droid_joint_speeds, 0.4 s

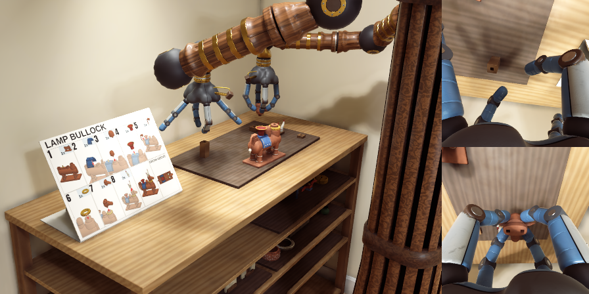R joints 43 62 -87 81 61 -88 72, 759 -255 1005, 1 0 -100, 83 -56 1, 34, tips 0 -27 177, 26 0 177, 1 27 178, -28 -1 178. L joints 35 64 -93 90 64 -88 33, 699 119 1011, 0 0 -100, -92 40 0, 53, tips 0 36 166, 144 0 159, 0 -36 166, -146 0 158. Torso joints 549. Base. Camera -652 1270 1654, 68 -63 -37, -67 -74 2

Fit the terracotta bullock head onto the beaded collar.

[0.18, -0.07, -0.08, 0.71, -0.06, -0.28, 0.56, 0.90, 0.000, 0.000, 0.000, 0.000, 0.000, 0.000, -0.003, 0.002, -0.002, 0.000, 0.000, 0.000, 0.00, 0.00, 0.00, 0.00, 0.00, 0.00, 0.00, 0.73, 0.000, 0.000, 0.000, 0.000, 0.000, 0.000, 0.000, 0.000, 0.000, 0.000, 0.000, 0.000, 0.001, 0.000, 0.000, 0.000]
